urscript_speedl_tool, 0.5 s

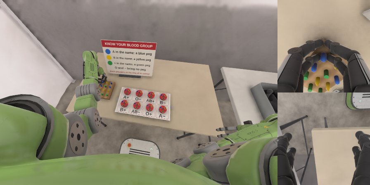R 558 656 85, 0 100 0, -99 0 16, 126, tips 18 -74 147, 18 74 147, -18 74 147, -18 -74 147. L -326 726 548, 0 100 0, 90 0 44, 1, tips 18 8 147, 18 -8 147, -18 -14 147, -18 14 147. Base. Camera 765, 0 87 50, 100 0 0

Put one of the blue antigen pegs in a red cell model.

speedl(in_tool([0.000, 0.000, 0.000, 0.00, 0.00, 0.00]), a=5) # right
rq_move(0) # right
set_thumb([0.000, 0.000, 0.000]) # right
set_index([0.000, 0.000, 0.000]) # right
set_middle([0.000, 0.000, 0.000]) # right
set_ring([0.000, 0.000, 0.000]) # right
speedl(in_tool([0.001, -0.001, -0.019, 0.00, 0.00, 0.00]), a=5) # left
rq_move(255) # left
set_thumb([0.000, -0.002, -0.003]) # left
set_index([0.000, 0.005, -0.006]) # left
set_middle([0.000, 0.014, -0.003]) # left
set_ring([0.000, -0.015, -0.003]) # left
set_base([0.000, 0.000, 0.000])
